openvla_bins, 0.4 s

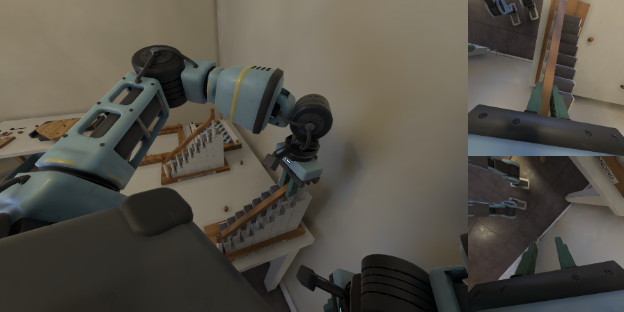R 197 336 311, 1 79 61, 30 -58 76, 34. L 145 90 424, 0 79 61, -32 -58 75, 15. Base. Head 44 38. Camera 607, 0 -79 -62

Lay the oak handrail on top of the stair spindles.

128 128 128 128 128 128 80 128 132 132 128 128 128 0 128 128 128 128 128
